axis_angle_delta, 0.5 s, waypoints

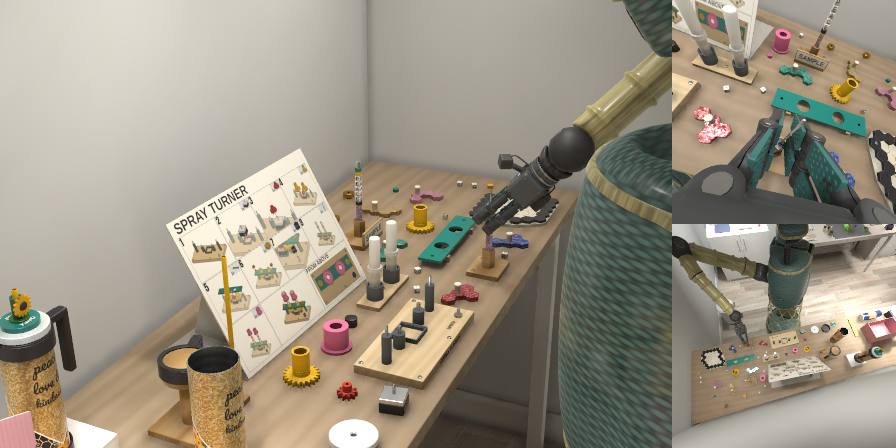R 639 -187 118, 57 37 -73, 54 -84 0, 13. Base. Camera -673 1050 926, 76 -50 -41, -56 -83 -3

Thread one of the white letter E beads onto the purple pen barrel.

position: 0.0 0.0 0.0; rotation: -0.11 -0.39 -0.91 0.6; gripper: 3.2
base: 0.0 0.0 0.0
